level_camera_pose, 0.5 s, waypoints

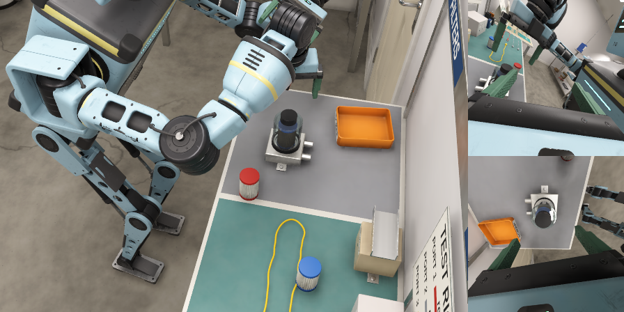R 124 836 867, 4 99 12, -100 5 -2, 110. L 119 791 1029, -54 7 -84, -80 -38 47, 110. Camera 1028, 0 77 63, 100 0 0
R531709467504599512400505498110 L530698507446507416420462547110

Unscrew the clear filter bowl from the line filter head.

R532713466500600500400500501110
